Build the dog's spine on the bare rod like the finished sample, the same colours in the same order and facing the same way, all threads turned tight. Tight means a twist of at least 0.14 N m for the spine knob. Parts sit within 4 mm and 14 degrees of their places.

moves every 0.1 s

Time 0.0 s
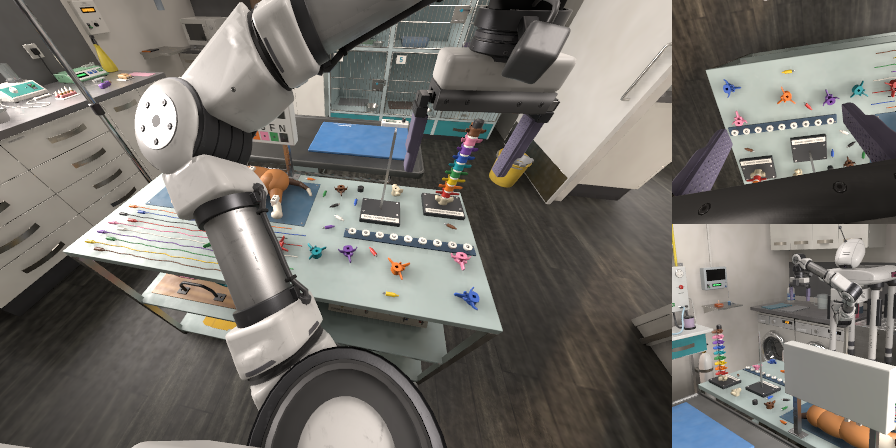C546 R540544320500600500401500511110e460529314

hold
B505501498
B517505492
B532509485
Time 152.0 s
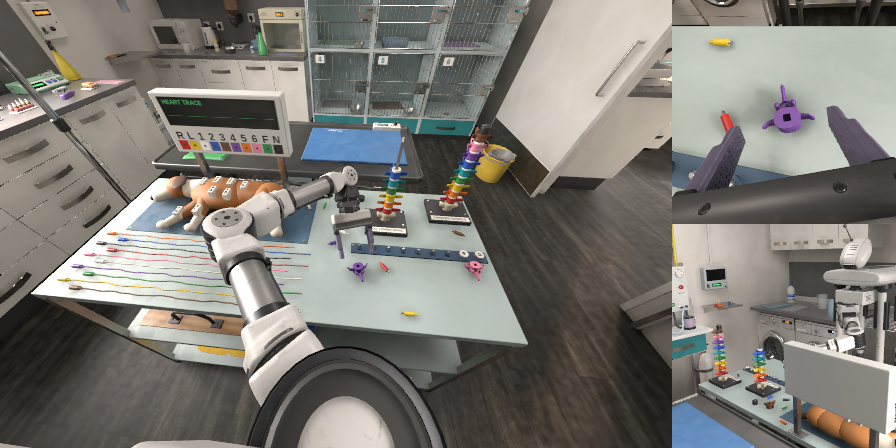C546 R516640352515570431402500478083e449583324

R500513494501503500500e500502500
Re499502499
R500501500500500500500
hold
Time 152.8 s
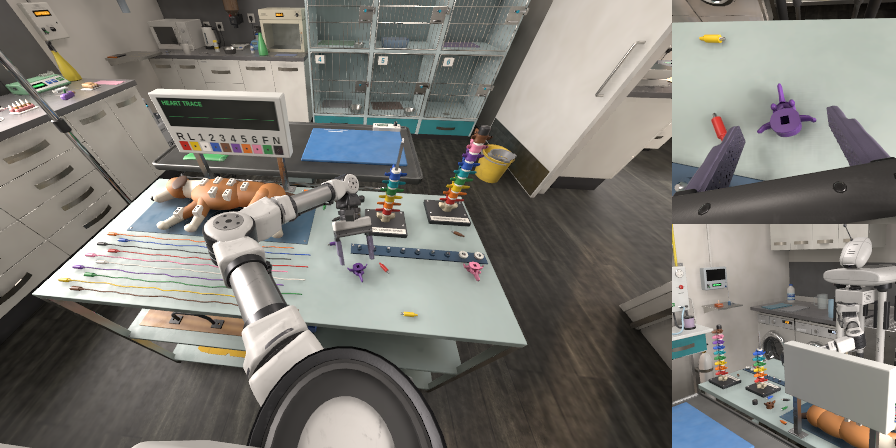C546 R517646349516571431403500478083e448586324

R502518491
R502514493500499500460
R501508496500500500460
R500504499500500500460
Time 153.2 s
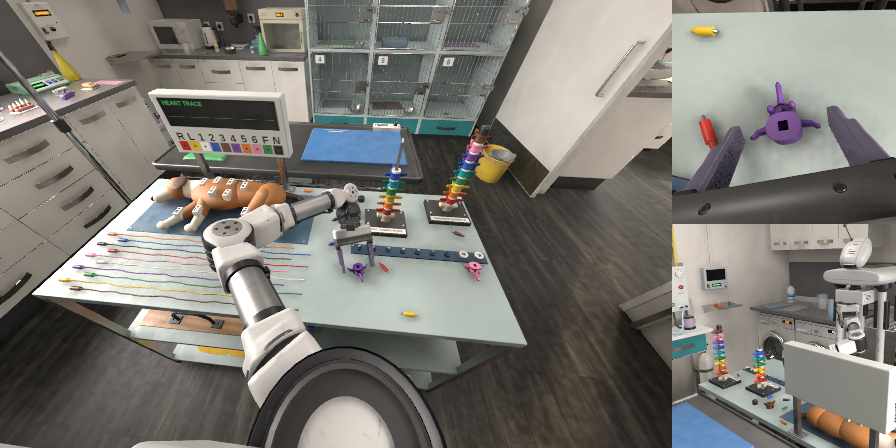C546 R517651347517571431403500477083e447589322

R500502500
R500501500500500500460
R500500500500500500460
R500500500500500500490
R500500500500500500490
R500500500500500500490
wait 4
Re499504499
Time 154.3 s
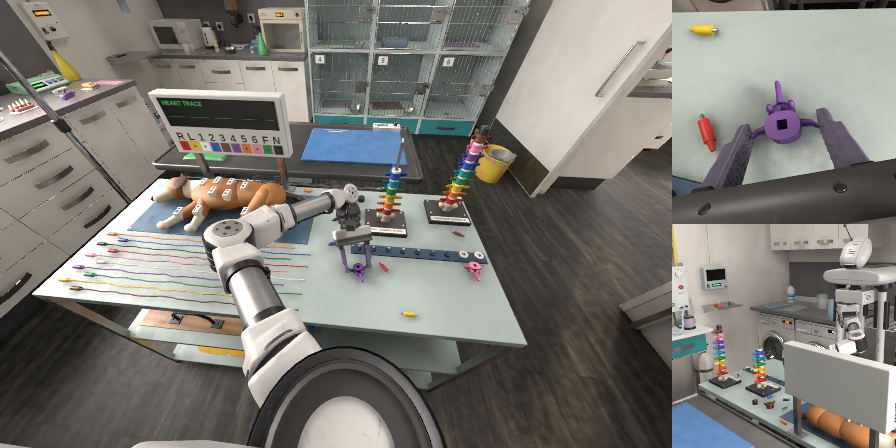C546 R517651347517571431403500476063e447589322

Re498517496
Re499529494
Re500533492
Re503532493
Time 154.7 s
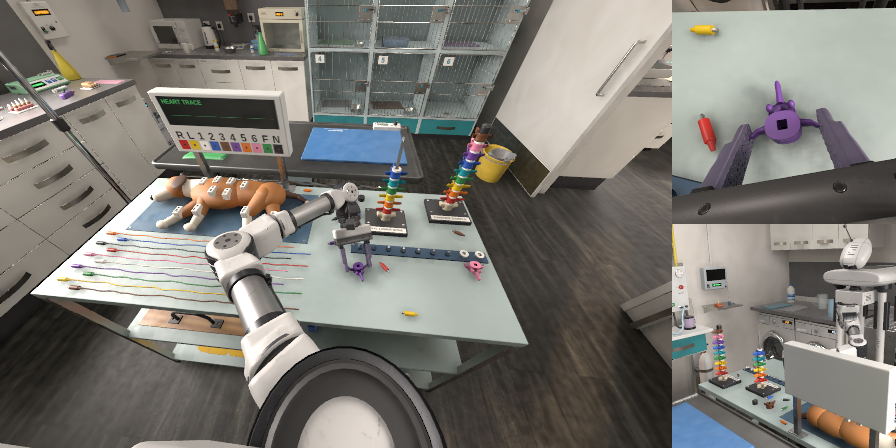C546 R517650347517571431403500476063e447598320

Re505533492
R500497500e505526494
R500488500e500503499
R500478500500498500500e493479503
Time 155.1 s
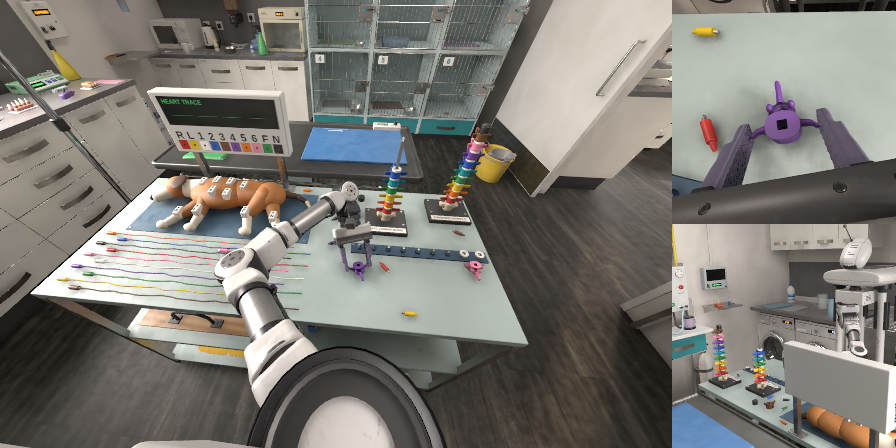C546 R517648347517570431403500476063e448607318

R501470501500491500500e486465501
R503469503500484500500e480460495
R504473504500477500500e477469488
R505478505500472500500e476485481
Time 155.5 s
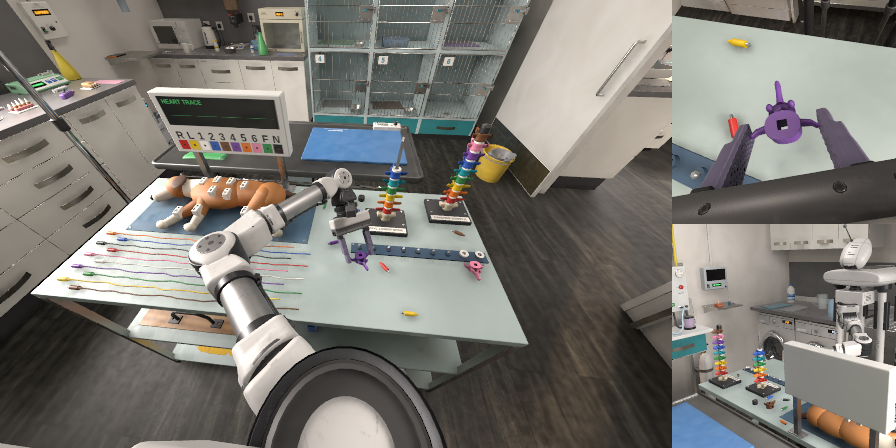C546 R518636348530571436410500457063e441592316

R505482506500470500500e476495477
R505485507500470500500
R506487507500470500500e479506474
R506489507500470500500
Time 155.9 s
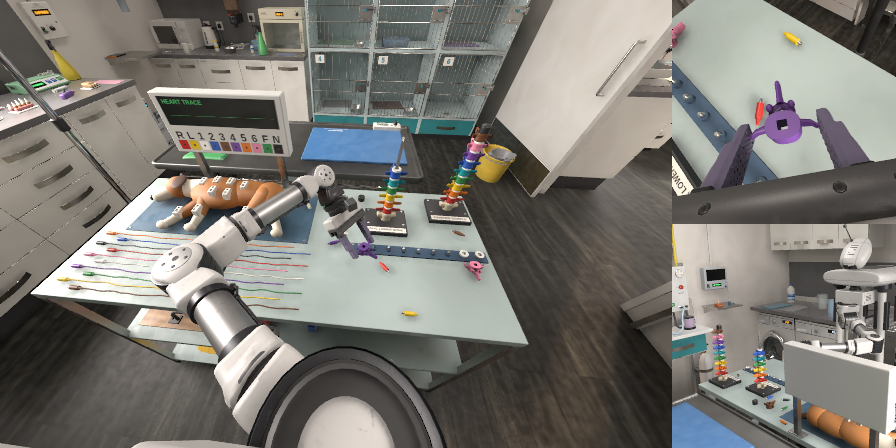C546 R521630351554571456437500422063e431592306

R505491507500470500500
R505491508500470500500
R506491509500470500500
R506491510500471501500
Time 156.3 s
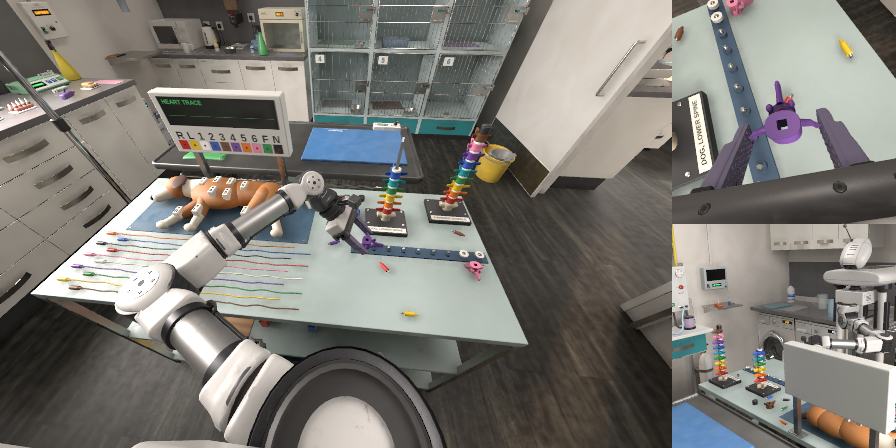C546 R523626354568571483476500403063e423591296

R506491512500471501500
R506490514500470500500
R507488517500470499500
R509484520500471499500
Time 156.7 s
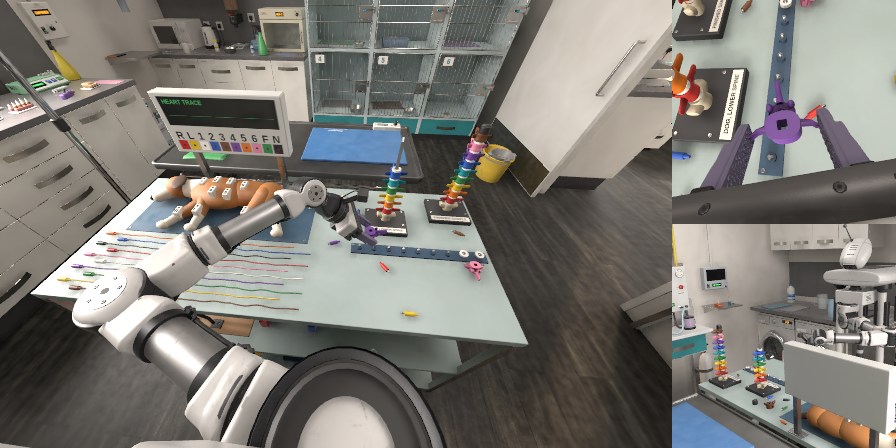C546 R526621360569572513519500402063e419583290

R510478525501474499500
R510471528501477499500
R509461528501479499500
R508453526500478499500
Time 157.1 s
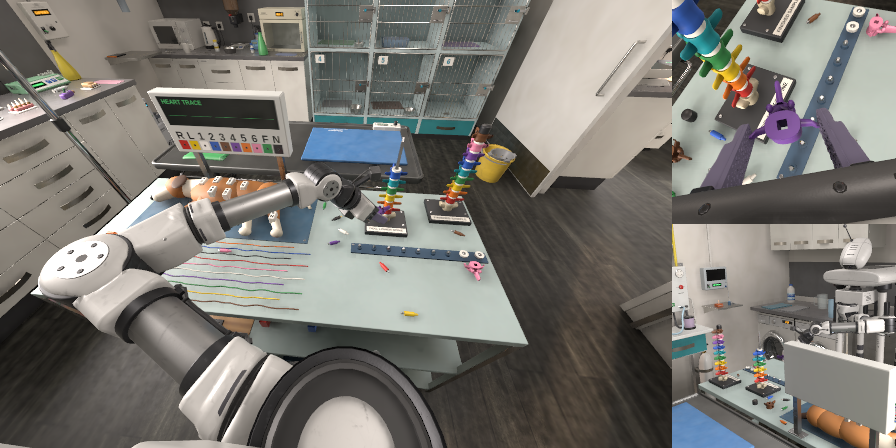C546 R530609371561570536551500414063e422565293

R507448521500475499500e518444505
R505448516500472500500e519454505
R504449513500471500500e518473511
R503451513500470500500e519487520
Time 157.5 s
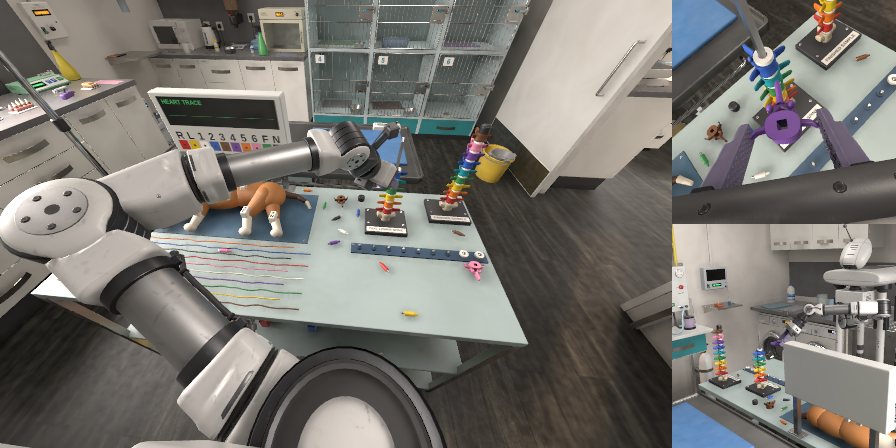C546 R532587378543570556579500439063e430547297

R504454514500470500500e525492529
R506457516500470501500e532494535
R509462520500472501500e539495539
R511470523500477500500e541497537
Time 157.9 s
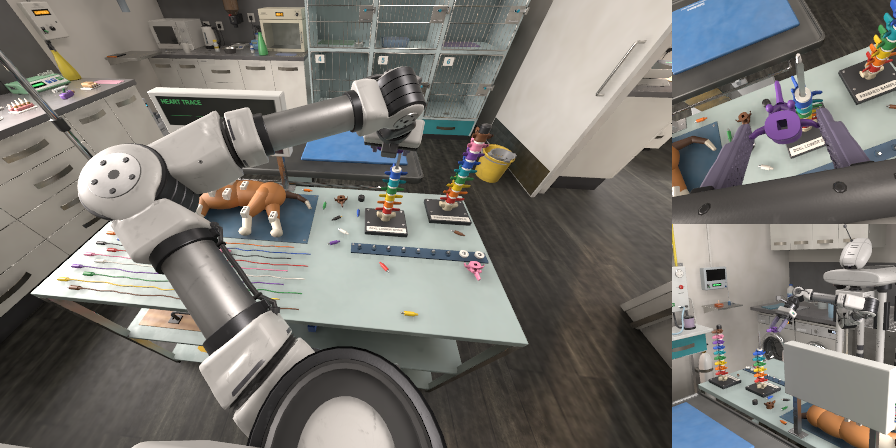C546 R535569385516570569597500477063e443544310

R512482523500486500500e534504531
R510493519500493500500e523510523
R506499511e511508512
hold
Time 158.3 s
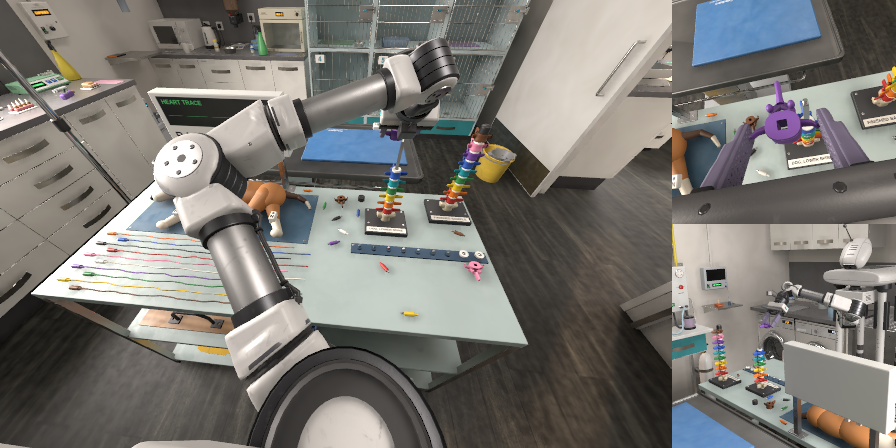C546 R539564393507571570600500491063e453546320

hold
hold
R510501511
R519502520500499500500
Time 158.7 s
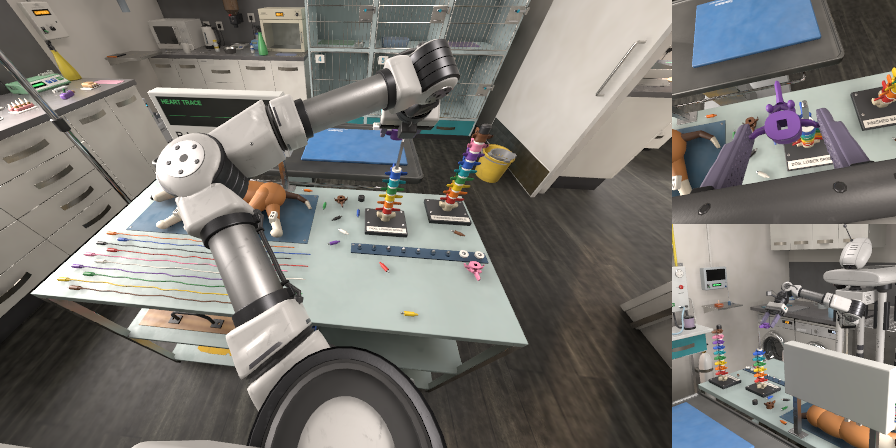C546 R541564394507571571600500491063e455546321

R520503520
R513503513
R505504506
R501506502
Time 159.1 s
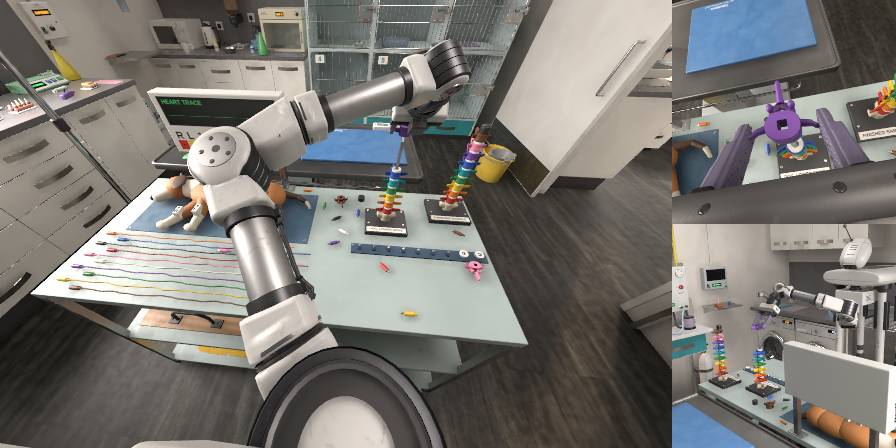C546 R547566400506571571600500492063e461546325

R500509500
R500511500
R500513500
R500516500
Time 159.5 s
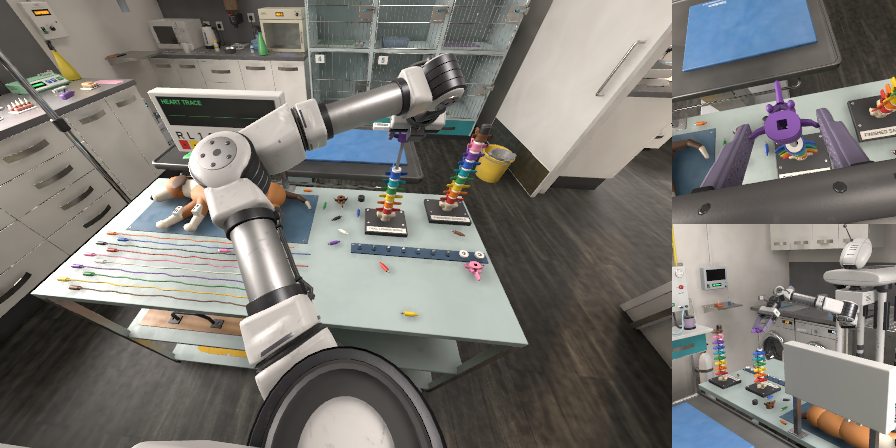C546 R547570400506570571600500492063e461548325

R499522500
R500529500
R500533500
R500534500
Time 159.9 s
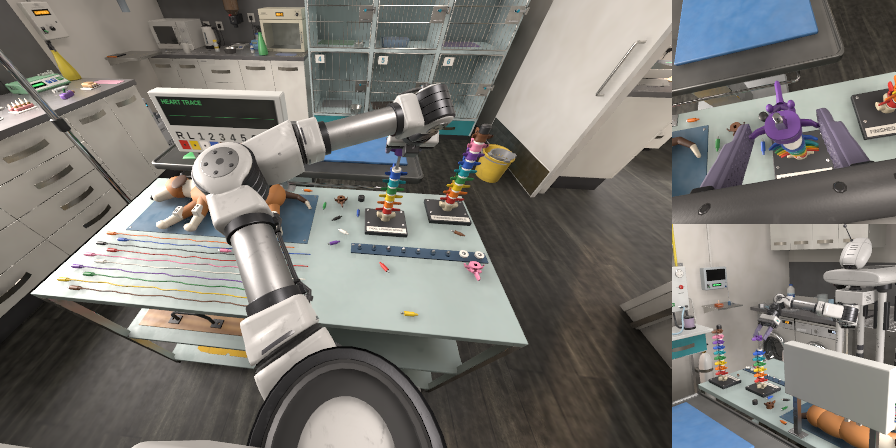C546 R547582400506570571600500491063e459553326

R500527500
R500519500
R500512500
R500507500
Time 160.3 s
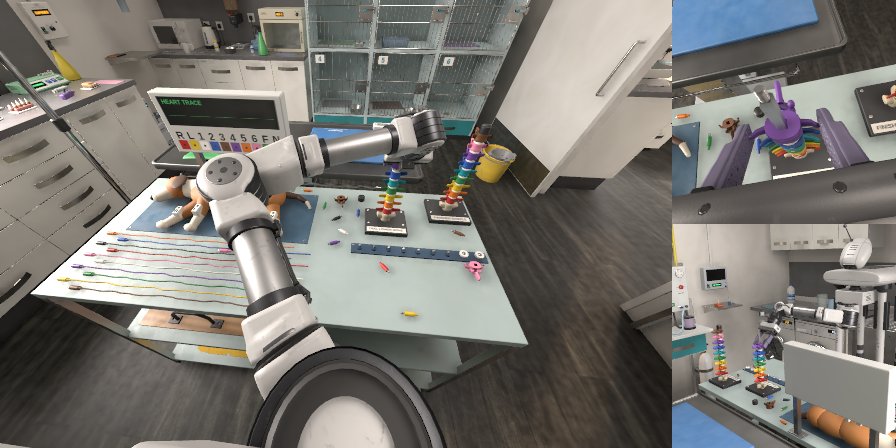C546 R547591400506570571600500491063e458558327

hold
R500501499
hold
hold
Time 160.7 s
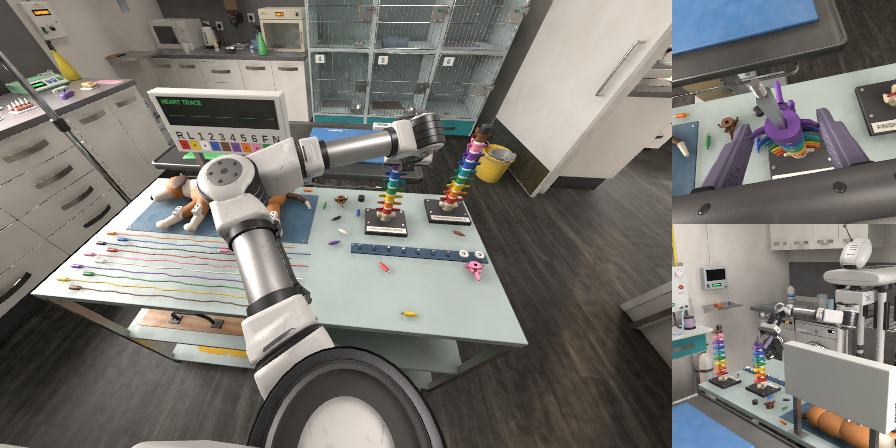C546 R547591400506570571600500491063e458558327

R500500500500499500518
hold
hold
hold
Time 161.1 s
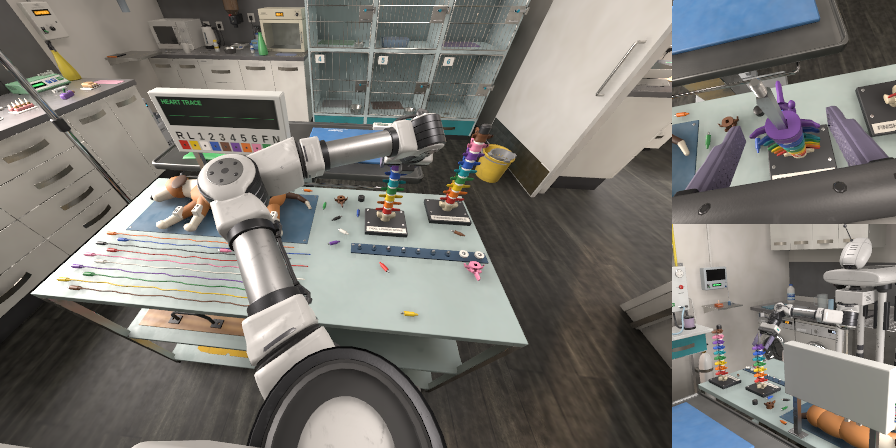C546 R547591400506570571600500492081e458558327

hold
hold
R499493494
R499486486
R502482477
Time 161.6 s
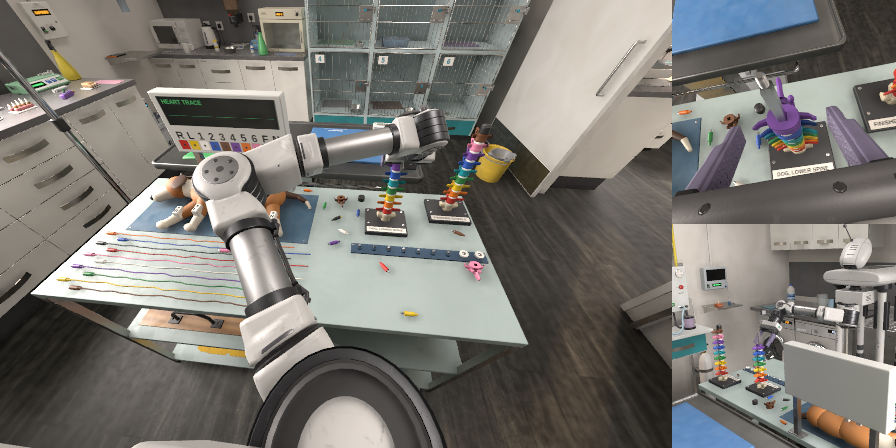C546 R546588396506570571600500492081e457556326

R505482472
R513491470
R520503471500501500460
R529516473499501500460
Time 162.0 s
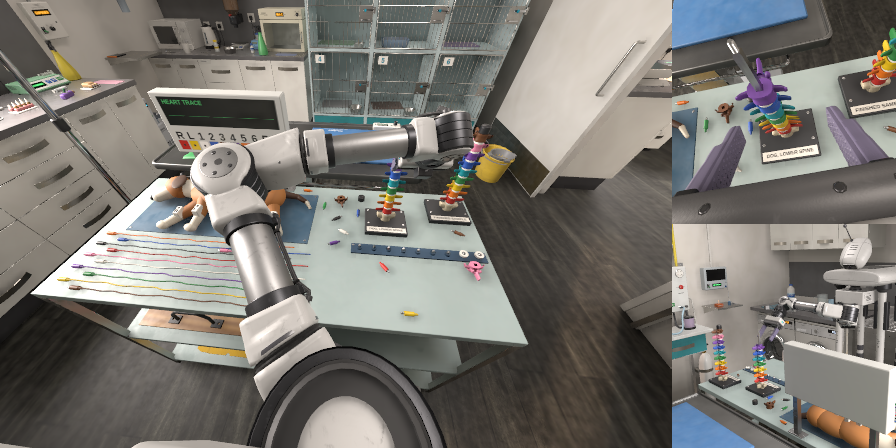C546 R553586384506570571600500491080e459553326

R534525475499500501460
R537531477500500501465
R537533478
R536533479
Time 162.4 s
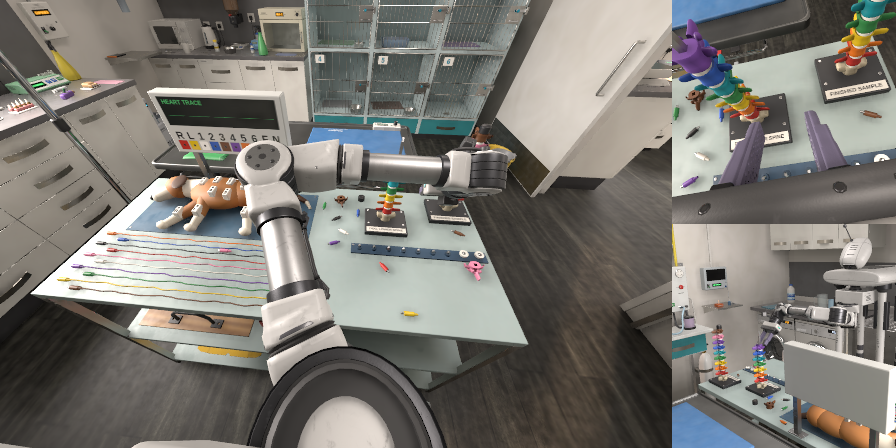C546 R568599374506570571600500491038e471555332

R537533479
R537534479500501500500
R537534479
R536534479
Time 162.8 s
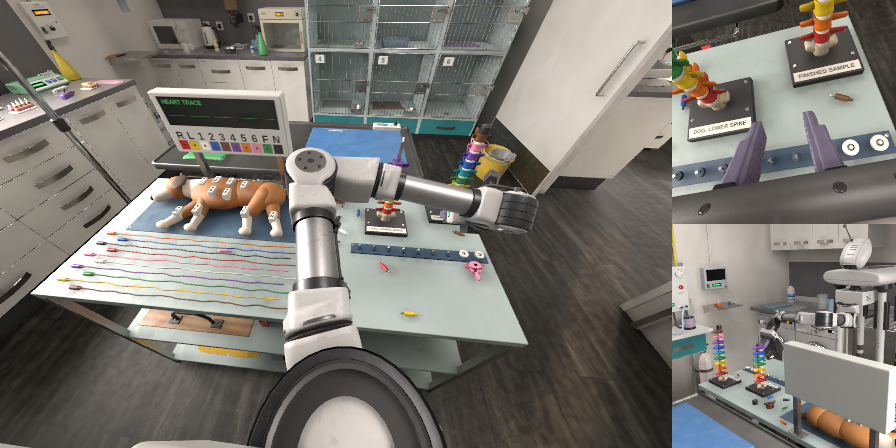C546 R583613365506570571600500491038e488561338

R536533480
R535535482
R534537484500501500500
R529539489
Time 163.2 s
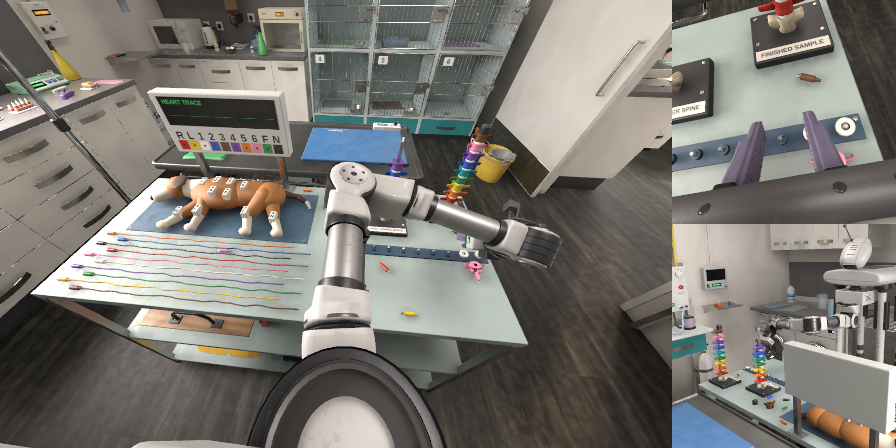C546 R598628358507570571599500490038e506569340

R523539495
R514533502
R507524505
R503513504
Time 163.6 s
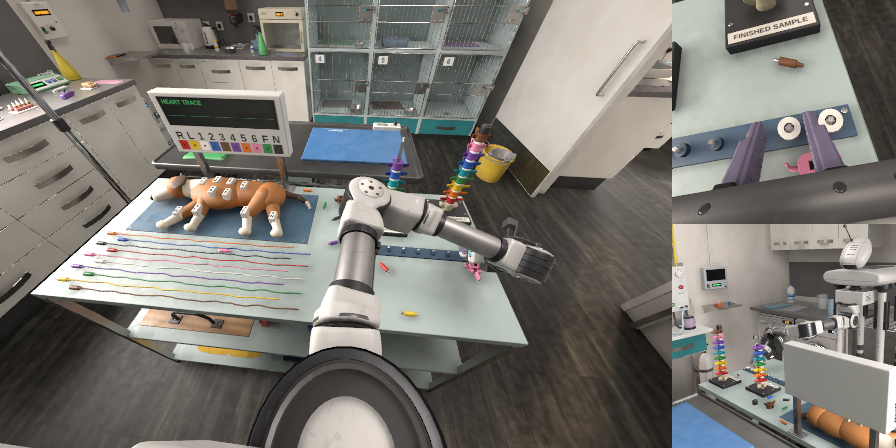C546 R603641358507570571599500490038e514577340

hold
hold
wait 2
R500507503
R500514506
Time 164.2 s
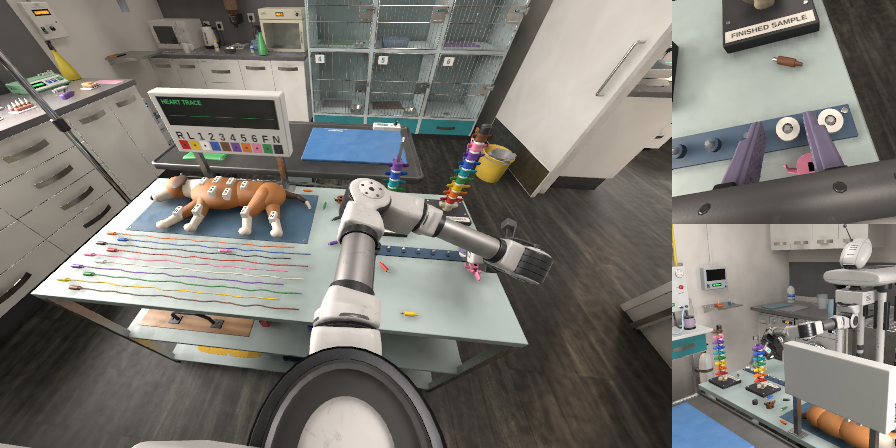C546 R603642359507570571599500490038e514578340

R501515506
R501511505500500500462
R500507503
R500504501
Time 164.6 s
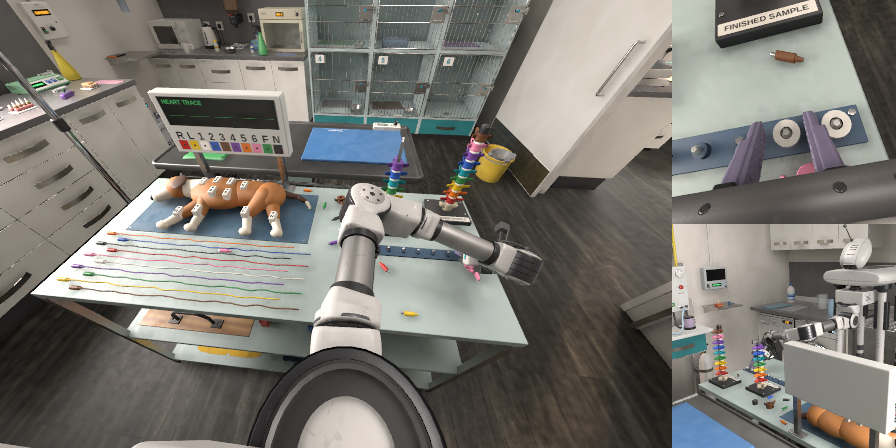C546 R604647361507570571599500490038e514581340

hold
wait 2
R500500500
hold
hold
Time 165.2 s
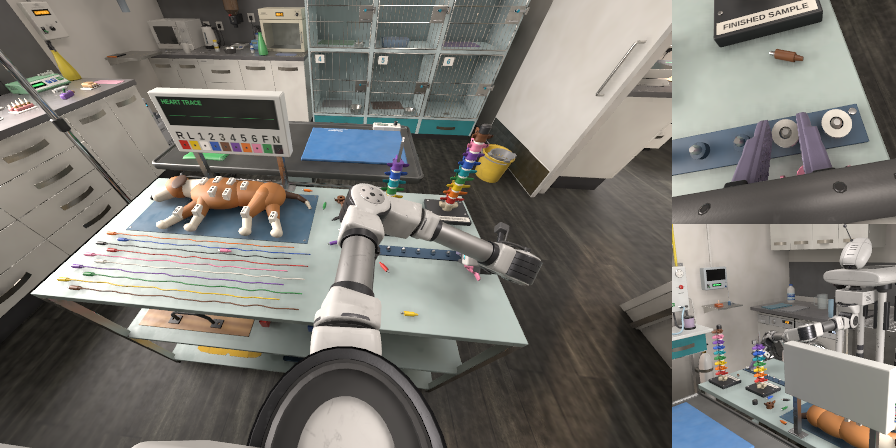C546 R604647361507570571599500490026e514581340

R500490500
R499477500
R496463502
R492455505
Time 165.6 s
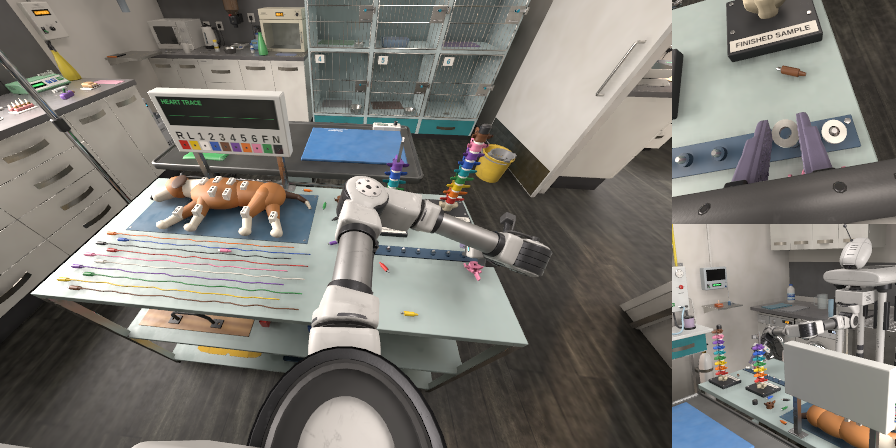C546 R603636361507570571599500490026e512577340

R485450509
R480450512
R475451515e468471498
R472453517500500500500e465473496
